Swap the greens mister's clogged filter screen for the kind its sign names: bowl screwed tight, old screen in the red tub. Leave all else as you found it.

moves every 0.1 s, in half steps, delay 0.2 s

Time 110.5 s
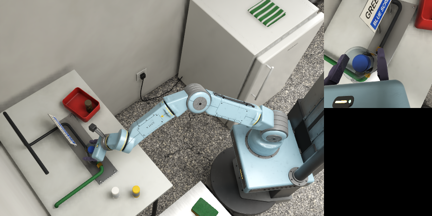C562 R439871407424562518521498598067e547815433

R488500493498452499500e492560578
R487500495498454499500e490574569
R489500492499456502500e487584557
R489500492499456502500e485592540
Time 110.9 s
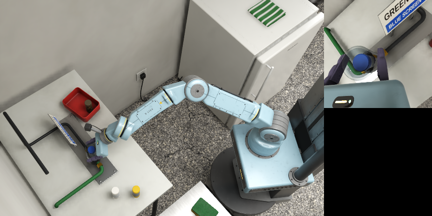C562 R436871405423562484479499598067e545826451

R491500491500456500500e482592517
R493500487500452500500e479588493
R495500484500450500500e477574467
R498502483499454502500
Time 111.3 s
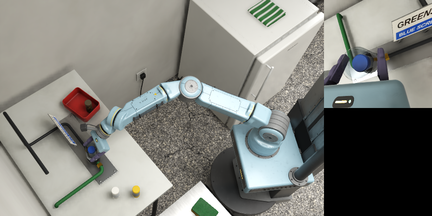C562 R434871403431562463452499588067e543841456

R501502482499462502460
R502500488500476500460
R502500492500490500460
R502498496500498500460
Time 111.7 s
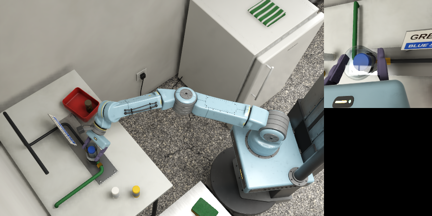C562 R433871400447562442426499568067e539852448

R502500496500500500490
R501500498500500500490
R501500498500500500490
R502498501500508500500
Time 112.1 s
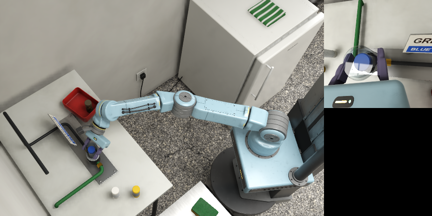C562 R434871400449562440423499564054e538853445

R503498504502520501500
R502498508502534501500
R504498509503544499500
R506500510503548499500
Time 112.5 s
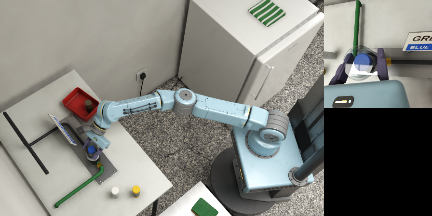C562 R434871400445561443428499569054e539852449

R507500508503548499500
R507500508503548499500e515406485
R508502507503546499500e515396460
R508502507503546499500e513402439
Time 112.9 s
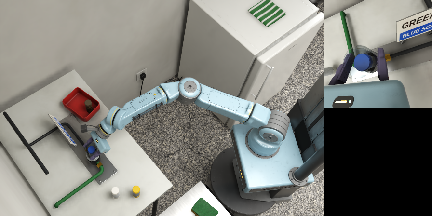C562 R435871403429561465455500589054e543841457

R510502507504548497500e512414424
R510502507502550496500e507436420
R512500507504554497500e503460424
R513500505504556497500
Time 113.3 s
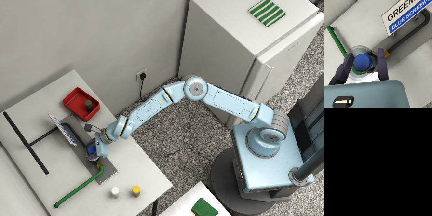C562 R436871405421561490487500599054e546822447

R513500505504558497500
R514500503503558499500
R513500500503556499500
R513500500503556499500
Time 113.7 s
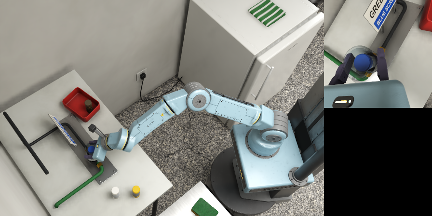C562 R439871406424561521527500596054e546816432

R514500499503558499500
R514500496504558497500
R512500495504552497500
R507500495503540499500
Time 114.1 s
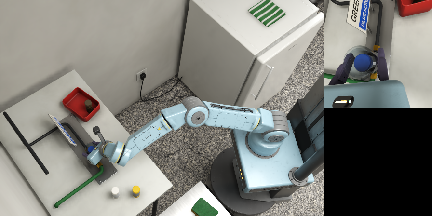C562 R442871407439562550564500577054e544821416

R505500496503526499500
R502500496503514499500
hold
R498500499
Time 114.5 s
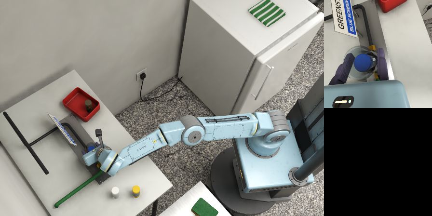C562 R445871406457563565584500555054e542834404

hold
R498500499504500497513
hold
R497498501503494499500
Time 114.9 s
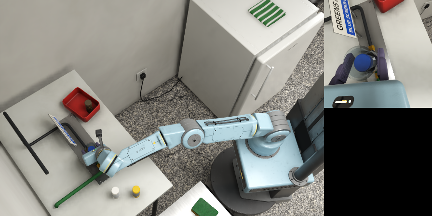C562 R445871406458563566585500553054e541836402

R496498503502484501500
R494498506502470501500
R490498510500456500500
R487500511500448500500e515436581
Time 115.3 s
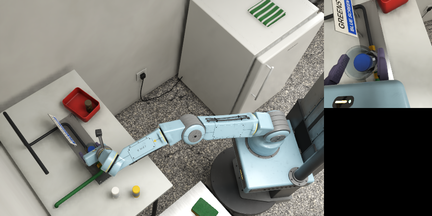C562 R445871406453562563580499560067e542832405

R485500508500444500500
R483500502498444499500
R482500499498442499500
R482500499500444500500
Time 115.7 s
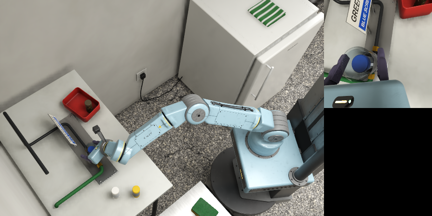C562 R441871408431562538547499588067e546817424

R483500498500444500500
R482500495498444499500
R485500494498446499500
R486502492499450502500e495546572
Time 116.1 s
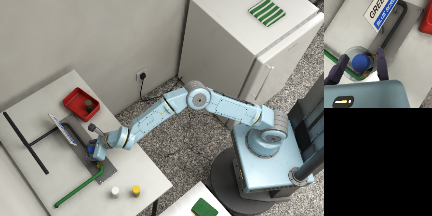C562 R438871407422562510512498599067e547815435

R487500491499452502500e491568575
R487500495498456499500e489578562
R489498492498456499500e488586548
R491500491499456502500e485594535
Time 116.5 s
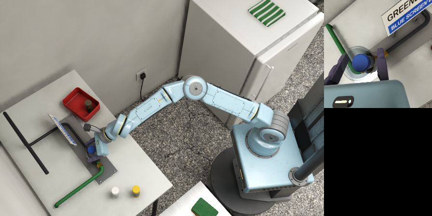C562 R435871405424562482476499597067e546824449

R492502489499454502500e480594512
R493500487500450500500e483588486
R496500482500448500500
R500502484500456500500
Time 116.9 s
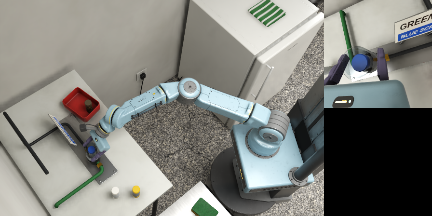C562 R434871403434562457445499584067e543843456

R502500483499468502460
R501500489499482502460
R502500496500494500460
R502500496502500501460
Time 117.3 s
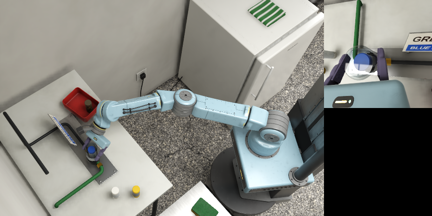C562 R434871400449561440424499565060e539852447

R501500498500500500490
R501500498500500500490
R501500498502502501490
R502500501502512501500
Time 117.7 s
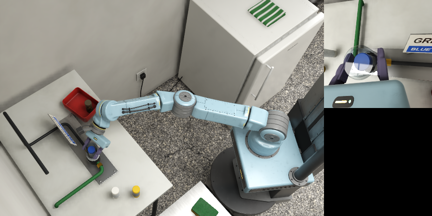C562 R434871400449561439423499564053e538853446

R502500505503526499500
R502500508503538499500
R503500511503546499500
R504502509502550501500
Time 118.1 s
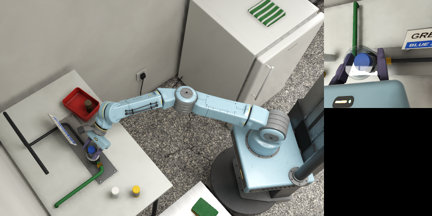C562 R434871401442562447432499573053e540852451

R505502507502548501500
R505502507503546499500e513408475
R508502507503546499500e512398452
R508504507503546499500e512408436
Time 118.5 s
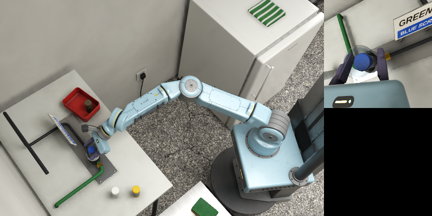C562 R435871403427561469461499592053e543840457

R508504507501548498500e510424423
R510502507502550496500
R511502506502554496500
R512502507503558499500
